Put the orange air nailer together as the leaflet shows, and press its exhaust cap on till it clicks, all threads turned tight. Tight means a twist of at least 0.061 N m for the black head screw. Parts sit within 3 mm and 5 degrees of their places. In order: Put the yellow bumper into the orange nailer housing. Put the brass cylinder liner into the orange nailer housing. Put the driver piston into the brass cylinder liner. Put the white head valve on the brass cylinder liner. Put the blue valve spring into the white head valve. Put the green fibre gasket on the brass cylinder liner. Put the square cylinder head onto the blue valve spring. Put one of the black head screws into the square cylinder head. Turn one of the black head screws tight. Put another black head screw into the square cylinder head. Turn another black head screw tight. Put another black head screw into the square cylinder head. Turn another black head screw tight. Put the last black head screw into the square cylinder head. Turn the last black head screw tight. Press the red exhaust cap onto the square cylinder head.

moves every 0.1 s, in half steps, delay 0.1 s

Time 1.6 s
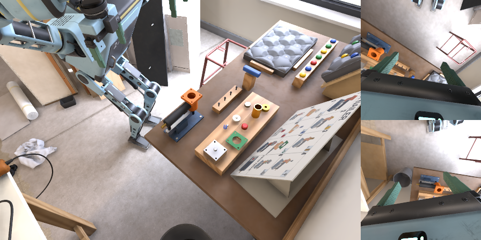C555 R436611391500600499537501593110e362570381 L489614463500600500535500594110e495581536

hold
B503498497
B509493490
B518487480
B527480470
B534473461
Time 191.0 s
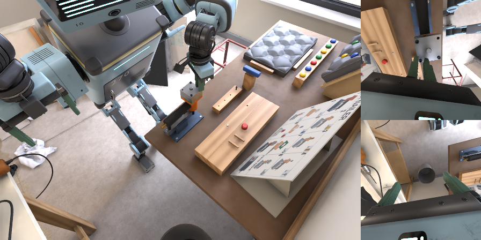C555 R412611323499600499570501572110e340570343 L505653392500600500459500591014e538585460

L500500500
hold
L499500501500508500500
L499500501500546500500e518532496
L499500501500586500500
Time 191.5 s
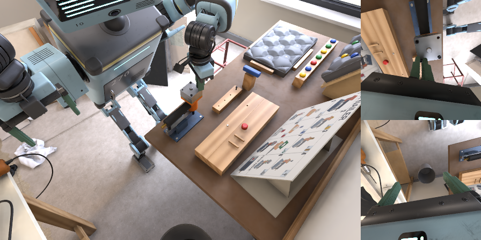C555 R412611323499600499570501572110e340570343 L505653391500600500465500594007e538586460

L499500501500604500500
L499500501500608500500
L499500501500610503500e511526497
L497500503500610503500
L499500504500608500500
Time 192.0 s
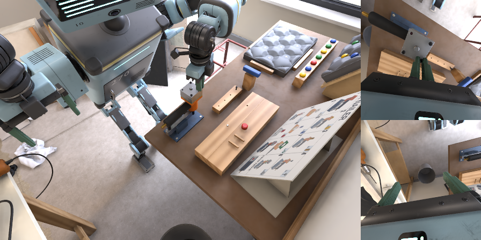C555 R412611323499600499570501572110e340570343 L505653391500600500558500581007e542595458

L499500504500608500500e509522497
L499500504500610500500
L499500504500610500500
L499500504501610501500e506516497
L499500504501608501500e501504499
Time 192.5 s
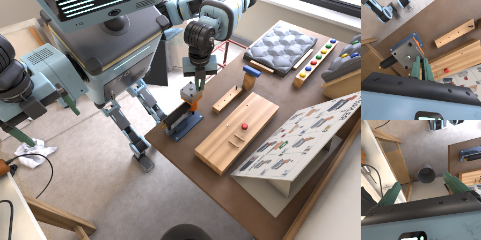C555 R412611323499600499570501572110e340570343 L505653391500600499600500494007e545602457

L501500504500608500500
L501500504500610500500
L501498504500610500500e504518496
L501498504500608500500
L501498504499608499500e502518493
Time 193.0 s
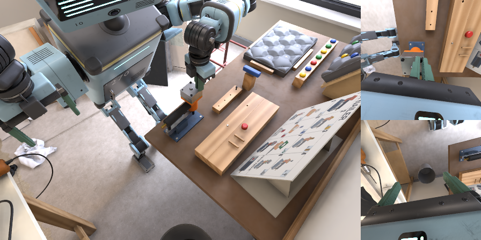C555 R412611323499600499570501572110e340570343 L505653391499600500547500412007e546606456

L503498503499610499500
L501498501500610500500e503518494
L501498501500608500500
L501498501499608499500e503514497
L501498501497608500500
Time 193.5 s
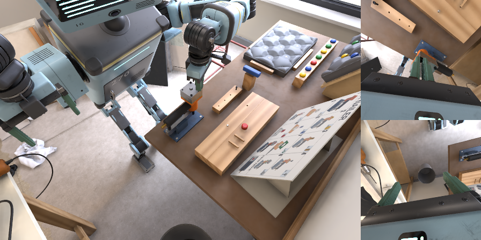C555 R412611323499600499570501572110e340570343 L505653391500600500450500413007e547611454

L501498501499608501500e501516496
L500498500500608500500
L500498500500608500500e500510494
L500498500499602501500
L500498500499564501500
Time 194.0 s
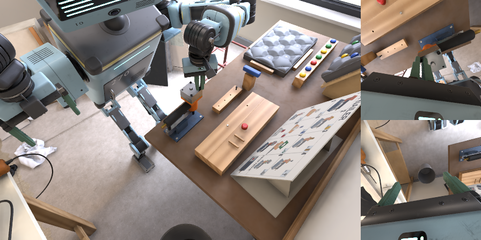C555 R412611323499600499570501572110e340570343 L505653392500600500400500496007e547616453

hold
hold
L499498499500500500500
hold
L499498499500500500510
L500498500500500500507
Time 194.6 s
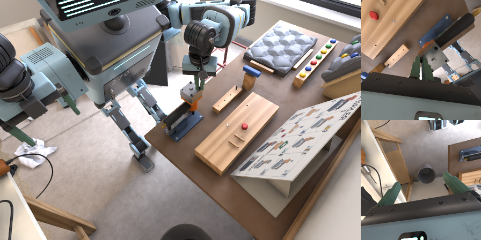C555 R412611323499600499570501572110e340570343 L505653392500600500401500515007e547617452

hold
L500500500
L500500500500492500500
L500500500500456500500
L500500500500416500500e499488504
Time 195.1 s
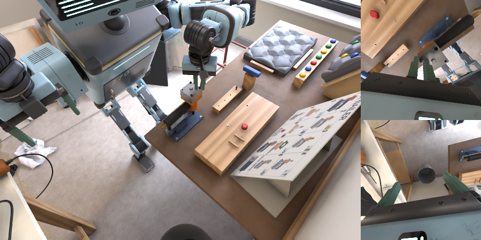C555 R412611323499600499570501572110e340570343 L505653391500600500400500509014e547617452

L500500500500396500500
L499500501501392499500e500480508
L500500500501392499500
L500500500500392500500
L500500500500392500500e497480506
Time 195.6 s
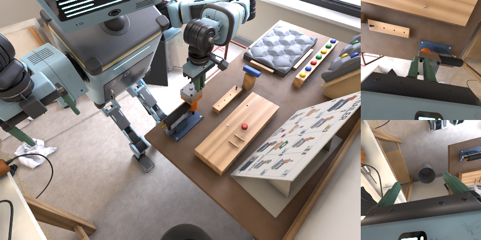C555 R412611323499600499570501572110e340570343 L505653391500600500436500423014e547613454

L501500501501394501500
L500500500501394501500
L500500500501392499500e496478504
L500500500501392499500
L500500500500394500500
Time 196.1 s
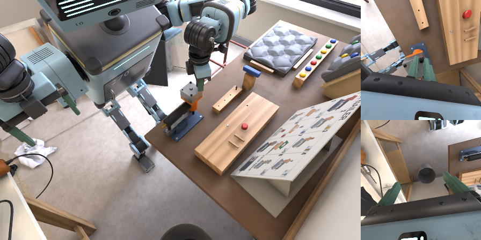C555 R412611323499600499570501572110e340570343 L505653392500600500531500405014e546608455

L500500500500394500500e494478506
L500500500501394499500
L500500500503392500500
L500500500501392501500e494478506
L500500500500392500500
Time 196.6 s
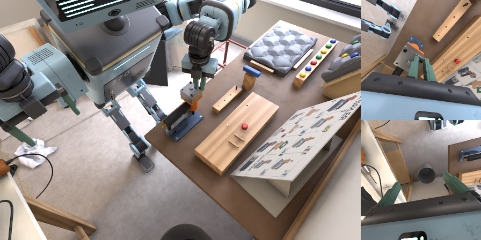C555 R412611323499600499570501572110e340570343 L505653391500600500597500476014e545603456

L500500500500394500500
L500500500500394500500e491476505
L500500500501392499500
L500500500501392499500
L500500500500392500500e490474507
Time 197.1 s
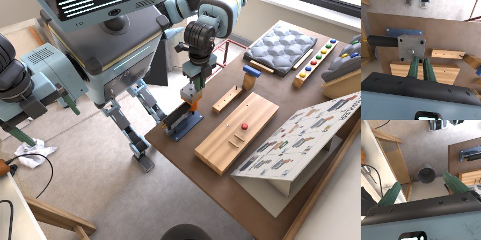C555 R412611323499600499570501572110e340570343 L505653392500600500573500569014e543596458

L501500501500394500500
L500498500500394500500
L500500500500392500500e487474504
L500500500500400500500
L500500500500438500500
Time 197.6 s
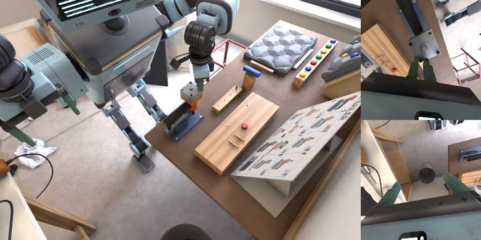C555 R412611323499600499570501572110e340570343 L505653392500600500481500598014e540589459

hold
L500500500500496500500
L500500500500500500486
hold
hold
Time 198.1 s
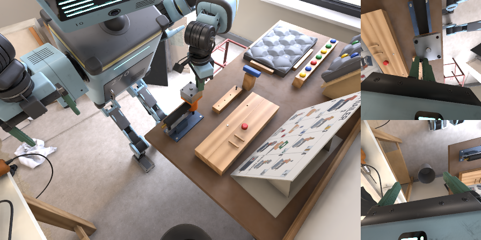C555 R412611323499600499570501572110e340570343 L505653391500600500463500593007e539588459

hold
L499500501500508500500
L499500501500546500500e513528493
L499500501500586500500
L499498501501604501500
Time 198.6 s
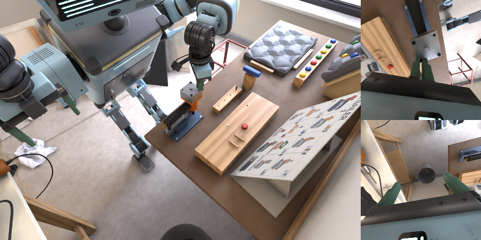C555 R412611323499600499570501572110e340570343 L505653391500600500495500600007e541592459

L499498501501608501500
L499498501499608501500e510524499
L497498503499608501500
L499498504500610500500
L499498504500610500500e506520494
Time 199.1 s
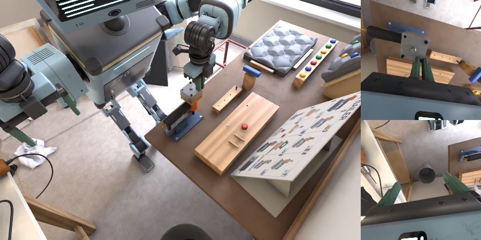C555 R412611323499600499570501572110e340570343 L505653391500600499575500566007e544598458

L499498504500608500500
L499498504500608500500e503514494
L499498504501608501500e503510497
L500498503501610501500
L500498503500610500500e504518496
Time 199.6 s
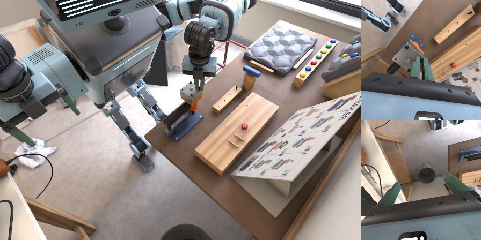C555 R412611323499600499570501572110e340570343 L505653391500600500596500471007e545603457

L501498504500608500500
L501498504500608500500e504514499
L501498504500608500500
L500498503500608500500
L501498501500610500500e503518494
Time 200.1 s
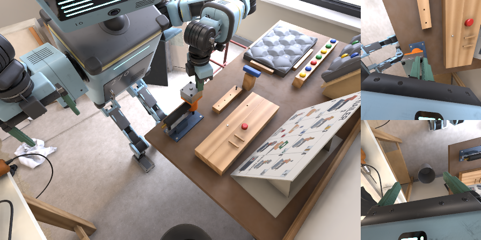C555 R412611323499600499570501572110e340570343 L505653391500600500527500404007e546608455

L501498501499610499500
L501498501497608500500
L501498501499608501500e503518497
L501498501500606500500
L501498501499606499500e501514496
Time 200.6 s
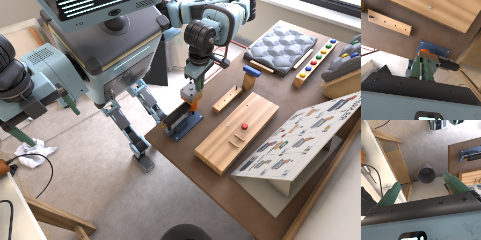C555 R412611323499600499570501572110e340570343 L505653391500600500432500427007e547613454

L500498500499608501500
L500498500499608501500e501512496
L500498500499600501500
L500498500500562500500
L500498500500522500500
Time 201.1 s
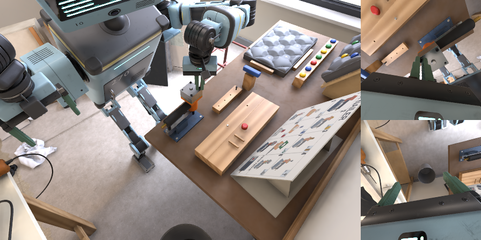C555 R412611323499600499570501572110e340570343 L505653392500600500401500512007e547618452

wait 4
L500496500
hold
hold
L500496500500500500510
L500496500500500500507
hold
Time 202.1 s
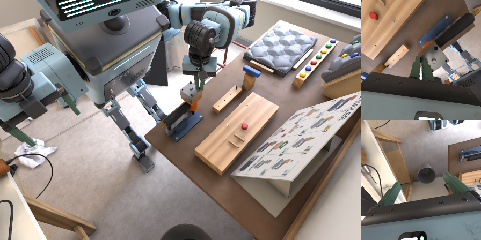C555 R412611323499600499570501572110e340570343 L505653392500600500401500516012e547618452

hold
L500500500500476500500
L499500501500434500500e501488504
L499500501500404500500
L500500500500394500500e498480507
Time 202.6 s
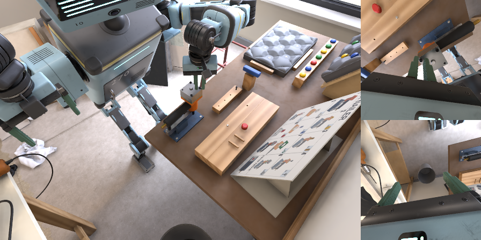C555 R412611323499600499570501572110e340570343 L505653392500600500400500493014e547617453

L500500500501392499500
L500500500501392499500
L500500500500392500500e497480506
L500500500500392500500
L500500500500394500500
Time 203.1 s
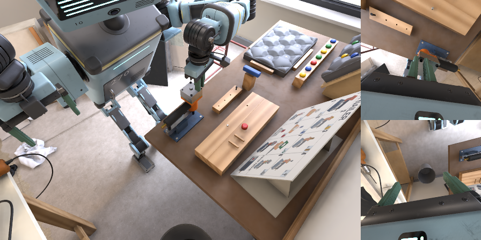C555 R412611323499600499570501572110e340570343 L505653392500600500452500412014e547612454

L500500500501394501500e497482506
L500500500501392501500
L500500500501392499500
L500500500501394499500e494478503
L500500500500394500500
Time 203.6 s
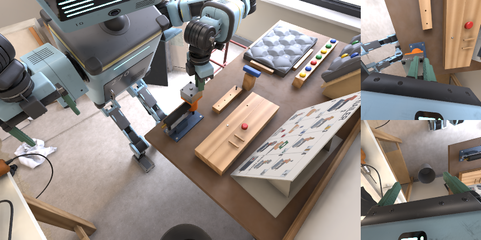C555 R412611323499600499570501572110e340570343 L505653392500600500549500413014e546607455

L500498500500392500500
L500500500500392500500e493476504
L500500500500394500500
L500500500501394501500
L500500500501392501500e491474505
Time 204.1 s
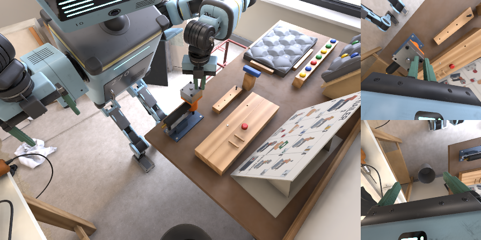C555 R412611323499600499570501572110e340570343 L505653392500600500600500494014e545601457

L501500499501392499500
L500500500501394499500
L500500500500394500500
L500500500500392500500e490474507
L501500501500392500500
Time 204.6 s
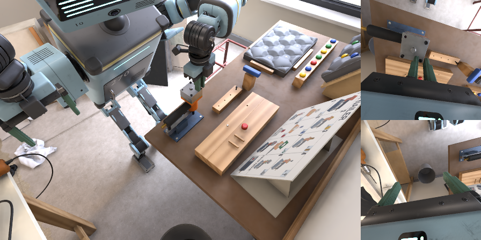C555 R412611323499600499570501572110e340570343 L505653391500600500558500581014e543596458

L500498500500392500500
L500498500500394500500e486472503
L500500500500418500500
L500500500500460500500
hold
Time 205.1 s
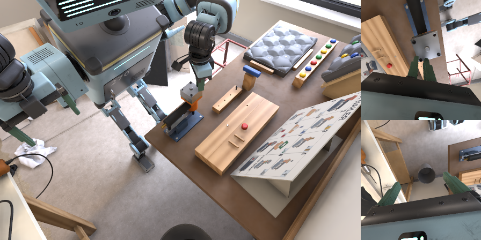C555 R412611323499600499570501572110e340570343 L505653391500600500469500595014e540589459

hold
L500500500500500500486
hold
hold
hold
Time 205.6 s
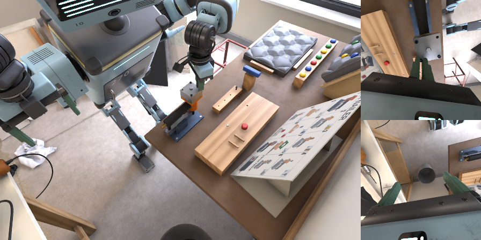C555 R412611323499600499570501572110e340570343 L505653391500600500464500593007e539588459

L499500501500524500500e510522496
L499500501500568500500
L499500501500598500500
L499500501500606500500
L499500501500608500500
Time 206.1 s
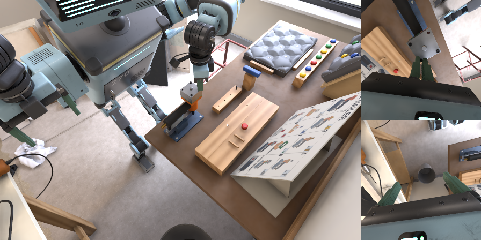C555 R412611323499600499570501572110e340570343 L505653391500600500506500600007e542594458

L499500501501608501500e510524496
L497500503500608503500
L499500504500608503500
L499500504500608500500e506518497
L499500504500608500500e501506499
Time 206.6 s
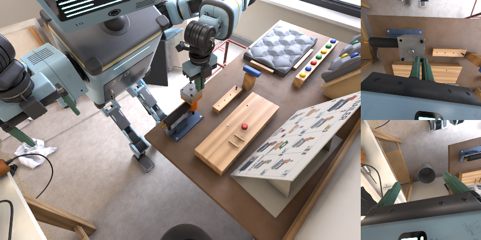C555 R412611323499600499570501572110e340570343 L505653391500600500587500549007e545601457

L499500504500610500500
L500500503500610500500e504516496
L500500503500608500500
L500500503500608500500
L501500504500608500500e503514497
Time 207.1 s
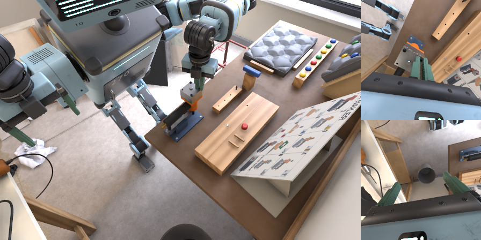C555 R412611323499600499570501572110e340570343 L505653391500600499588500452007e546605456

L501500504500608500500
L501500504500608500500
L500500503500608500500
L501498501500608500500e502516493
L501498501499608499500
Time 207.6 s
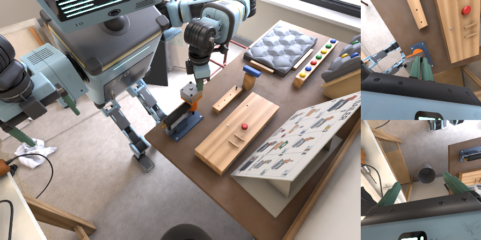C555 R412611323499600499570501572110e340570343 L505653391500600500506500400007e547611454

L501498501499608499500e503516497
L501498501499608501500
L501498501499606501500e500514494
L500498500499606501500
L500498500497608500500e499502499
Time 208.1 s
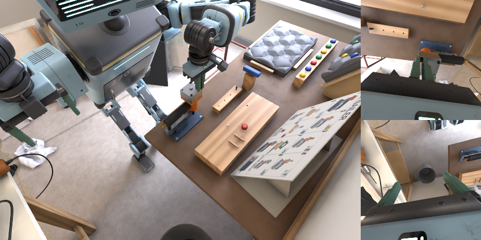C555 R412610323499600499570501572110e340570343 L505653392500600500414500450007e547616453

L500498500497608500500
L500498500500582500500
L500498500500540500500e500502497
hold
hold
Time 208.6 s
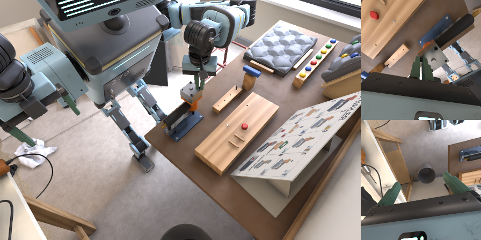C555 R412611323499600499570501572110e340570343 L505653392500600500401500515007e547617452

L500498500500500500500
hold
L500498500500500500510
L500498500500500500507
hold
hold
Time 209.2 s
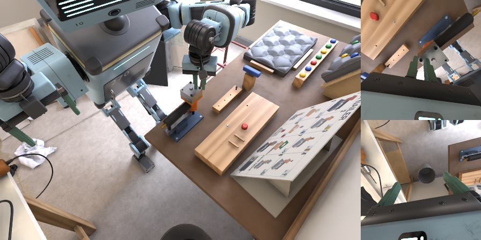C555 R412611323499600499570501572110e340570343 L505653392500600500401500516014e547617453

L500500500500476500500
L500500500500434500500
L499500501500404500500e498480507
L499500501501394499500
L500500500503392500500
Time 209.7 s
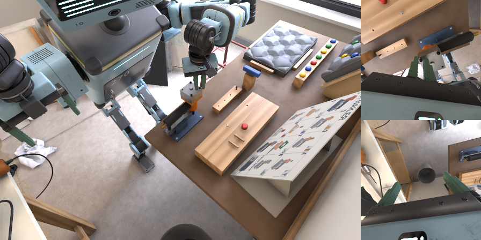C555 R412611323499600499570501572110e340570343 L505653392500600500403500474014e547615453

L501502499501392501500e498482507
L500502500500392500500
L500500500501392499500
L500500500501394499500e498482507
L500500500500394500500
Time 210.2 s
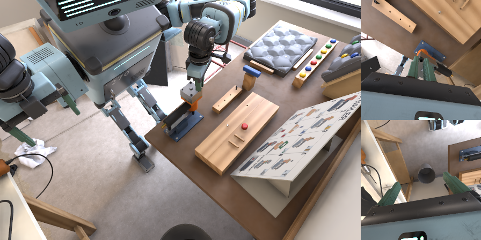C555 R412611323499600499570501572110e340570343 L505653392500600500471500404014e547610455

L500498500500392500500
L500498500501392499500e496478504
L500500500501392499500
L500500500500394500500e494478506
L500502500500394500500
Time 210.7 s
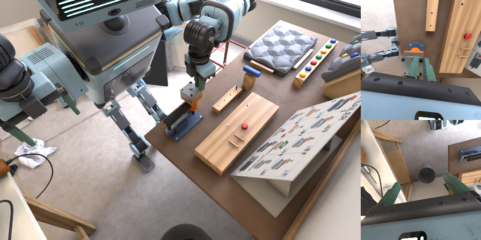C555 R412611323499600499570501572110e340570343 L505653392501600500565500424014e546605456

L500500500500392500500e493474507
L500500500501392501500
L500498500501394501500
L500500500500394500500e493480504
L500500500501392499500
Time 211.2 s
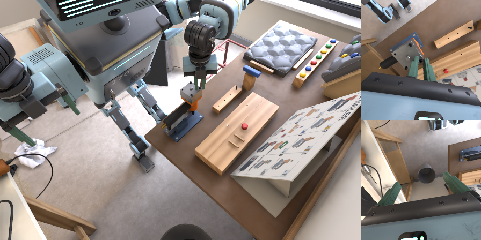C555 R412611323499600499570501572110e340570343 L505653392500600500599500514014e544599457

L500500500501392499500e490474504
L500500500500394500500
L501500501500394500500e490474507
L501500501500392500500
L500498500500392500500
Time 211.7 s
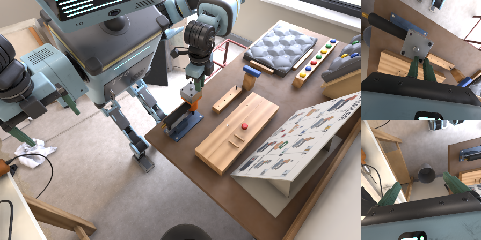C555 R412611323499600499570501572110e340570343 L505653392500600500541500591014e541593459

L500500500500394500500e484472504
L500500500500418500500
L500500500500460500500
L500500500500490500500
hold
